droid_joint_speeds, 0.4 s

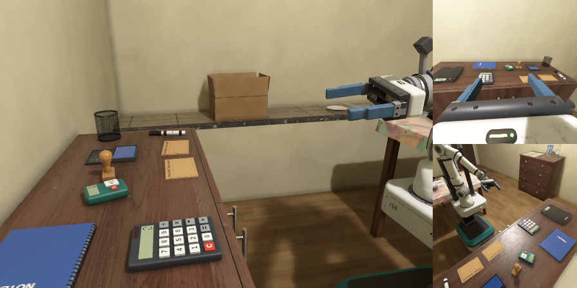R joints -37 -13 145 -117 54 -51, 474 107 223, 98 -17 -13, -15 -98 15, 101. Torso joints 302. Camera 808 625 346, -16 -93 -34, -98 17 -2

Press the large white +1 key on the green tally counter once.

[0.48, 0.29, -0.37, -0.07, -0.51, 0.09, 0.61, 0.000]
